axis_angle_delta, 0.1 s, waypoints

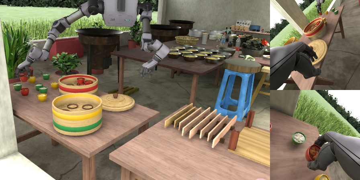R 184 -784 78, 0 -1 -100, 16 -99 1, 53, tips 15 12 125, 23 80 125, 5 80 125, -11 40 60, -27 38 55. L 557 129 187, -2 0 -100, -1 100 0, 32, tips 15 -23 124, 23 -71 125, 5 -70 125, -11 -40 66, -27 -38 59. Base. Camera 2191 -337 711, -91 22 -35, 21 98 5

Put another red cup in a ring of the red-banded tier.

right position: 2.3 2.4 1.2; rotation: 0.06 -0.03 1.00 5.1; gripper: 3.8; thumb: 0.1 1.8 -0.2; index: -0.1 -1.0 -0.1; middle: 0.0 -0.9 -0.2; ring: 0.0 0.1 -0.2; little: 0.0 0.0 0.0
left position: 0.0 0.0 0.0; rotation: 0.38 -0.91 -0.13 1.0; gripper: 3.2; thumb: 0.0 0.0 0.0; index: 0.0 0.0 0.0; middle: 0.0 -0.1 0.0; ring: 0.0 0.0 -0.1; little: 0.0 0.0 0.0
base: 0.0 0.0 0.0
